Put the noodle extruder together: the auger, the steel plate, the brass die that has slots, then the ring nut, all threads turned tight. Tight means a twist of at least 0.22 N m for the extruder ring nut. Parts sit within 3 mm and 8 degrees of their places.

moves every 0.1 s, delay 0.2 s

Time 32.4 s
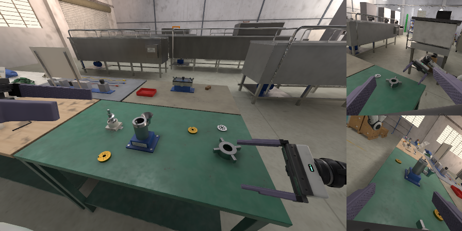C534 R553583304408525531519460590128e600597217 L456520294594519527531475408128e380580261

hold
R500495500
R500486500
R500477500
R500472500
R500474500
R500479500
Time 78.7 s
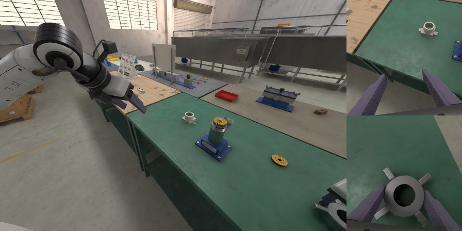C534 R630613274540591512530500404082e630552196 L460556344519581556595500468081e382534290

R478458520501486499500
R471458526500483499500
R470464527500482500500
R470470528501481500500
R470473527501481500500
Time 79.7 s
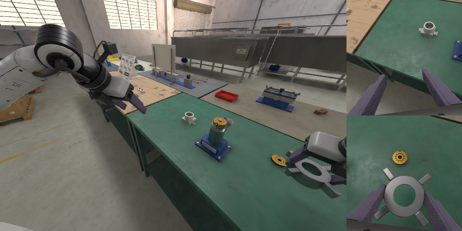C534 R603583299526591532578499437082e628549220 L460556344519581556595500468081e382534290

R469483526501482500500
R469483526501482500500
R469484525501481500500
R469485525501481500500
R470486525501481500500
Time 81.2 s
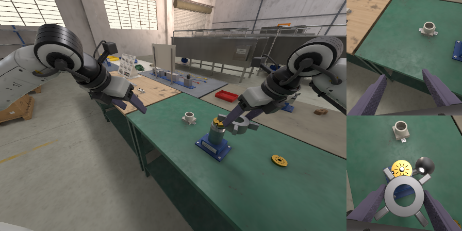C535 R558566336489591540596500528082e607541257 L460556344519581556595500468081e382534290

hold
R494497511
R488498523
R484499528
R485500527
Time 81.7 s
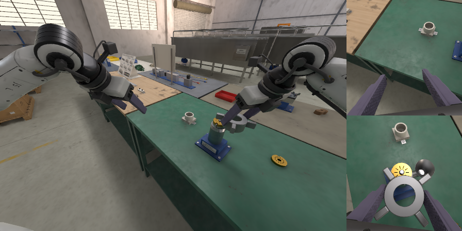C534 R557566340488591540596500528082e605540259 L460556344519581556595500468081e382534290

R489501521
R493502514
R497506507
R499510502501499501500
R499511499
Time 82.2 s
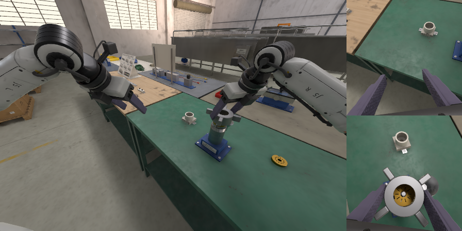C535 R551569351489591540596500528082e595538266 L460556344519581556595500468081e382534290

R500509499
R500507499
R500505498
R500503499
R500502499
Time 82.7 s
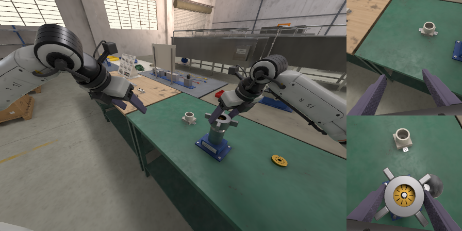C535 R551576352488591540596501529082e596542265 L460556344519581556595500468081e382534290

R500502497
R500501498
hold
R500501498500501500500 L500500500
R500501498500505500500
R501501498500510500500
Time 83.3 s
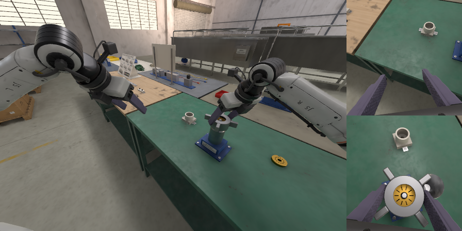C534 R551577352488591541596500528082e596543265 L460556344519581556595500468081e382534290

R501501498500514500500
R501502498500518500500
R501502498500519500500
R501502498500519500500
R501502498499519500500
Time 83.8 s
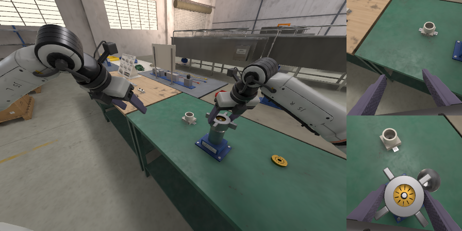C534 R551577352498590543600500504082e595543266 L460556345519581556595500468081e382534290

R501502498499519500500
R501502498499519500500
R501502497499519500500
R501502497499519500500
R501502497499519500500
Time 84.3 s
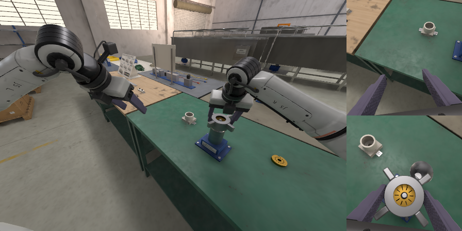C534 R552577352513590541595500468082e589541270 L460556345519581556595500468081e382534290

R500502497499519500500
R500502497499518500500
R500502497499515500500
R500502497499512500500
R500502498499507500500
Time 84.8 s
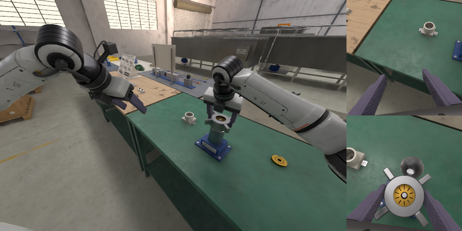C534 R552577352527590534578500438082e581539273 L460556345519581556595500468081e382534290

hold
hold
R500504498499500500518
hold
hold
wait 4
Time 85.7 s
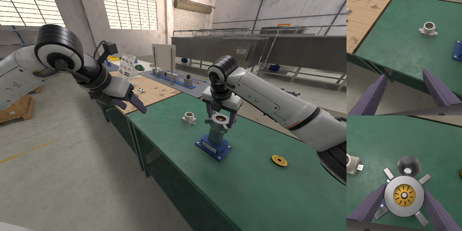C534 R552577352529590531572500431082e578538275 L460556345519581556595500468081e382534290

hold
R500499500
R500490500
R500481500
R498478498500499500500e502482498
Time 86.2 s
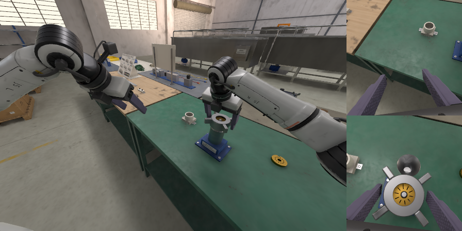C534 R552578351529591530572500431100e578538275 L460556345519581556595500468081e382534290

R496479496500497500500e503479498
R495486494500496500500e507485496
R494495493500495500500e507493497
hold
hold
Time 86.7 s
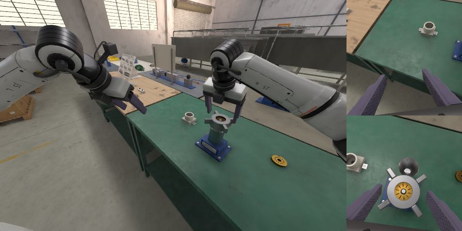C534 R551568349528590532576500435100e579530274 L460556345519581556595500468081e382534290

L500500500
hold
R499500499500499500460
R494500494500495500460e507497497
R488501488500491500460e513494494
R484501483500487500460
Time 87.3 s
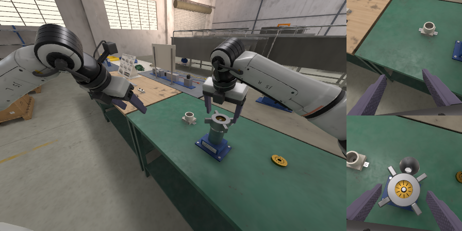C534 R550567348527590533577500436100e580529273 L460556345519581556595500468081e382534290

R481501480499484501460
R484501483499487501460
R489502488500491500460e508497496
R494510494500495500470e507495496
R497517499e504501498
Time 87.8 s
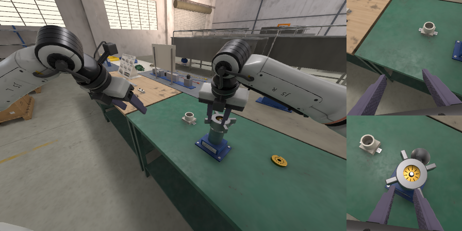C534 R542568340518591538590500456030e586529271 L460556345519581556595500468081e382534290

R497517504
R494512507
R490506514
R489502521
R492500531
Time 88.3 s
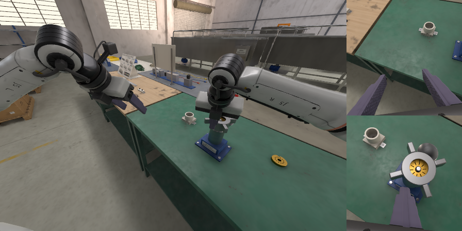C534 R539575340517591539592500460000e587529270 L460556345519581556595500468081e382534290

R497500539500500500500
R508500542
R521500541
R535500533
R543500521
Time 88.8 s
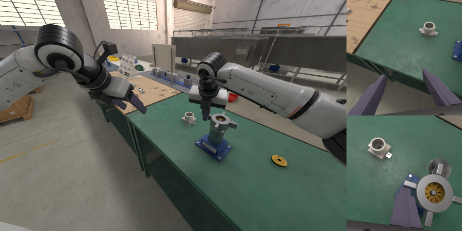C534 R537575357517591538592500460000e573528275 L460556345519581556595500468081e382534290

R548500505
R547500490
R541500476
R531501465
R516501456
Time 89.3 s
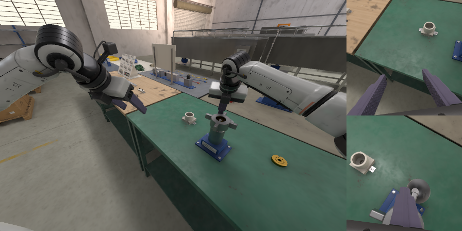C534 R559575365517591539592500460000e581529273 L460556345519581556595500468081e382534290

R502501452
R487501454
R473501460
R461501472
R454501485
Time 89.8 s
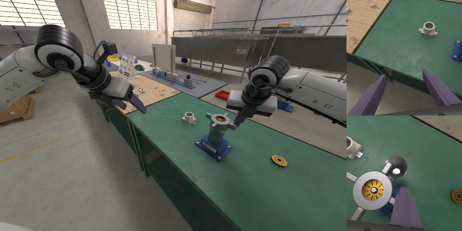C534 R565576342517590540592501460000e603531261 L460556345519581556595500468081e382534290

R452501501
R455500516
R462500529
R474500540
R489500546
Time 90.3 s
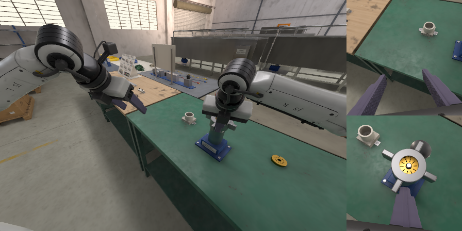C534 R542576338517591539591500460000e590530269 L460556345519581556595500468081e382534290

R504500547
R520500543
R533500536
R543500523
R547500509
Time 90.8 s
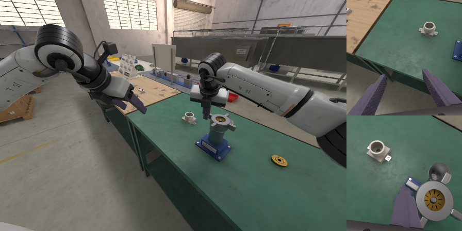C534 R539576361517591538591500460000e571528276 L460556345519581556595500468081e382534290

R547500493
R543501479
R534501467
R521500457
R504500453
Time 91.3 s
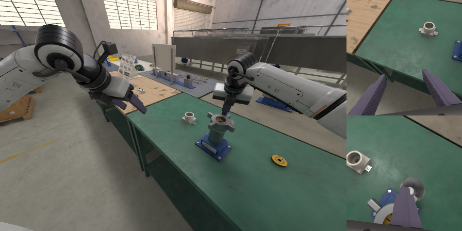C534 R563576363517591539592500460000e586529271 L460556345519581556595500468081e382534290

R490501453
R475502460
R463501470
R455501483
R452500498
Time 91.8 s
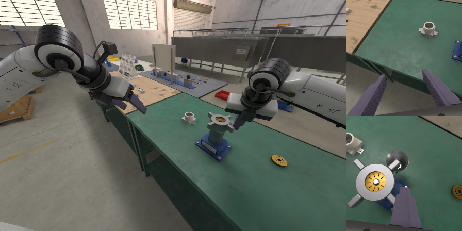C534 R563576339517590540592501460000e603531261 L460556345519581556595500468081e382534290

R455501514
R460501526
R473500538
R486499545
R502499547
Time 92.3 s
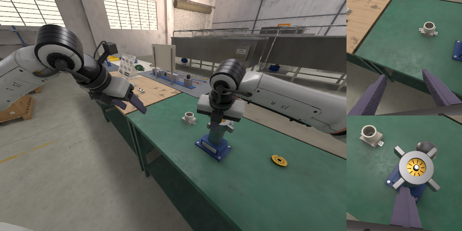C534 R539577341517591538591500459000e586530271 L460556345519581556595500468081e382534290

R516500545
R531500537
R541500526
R547500511
R548501496
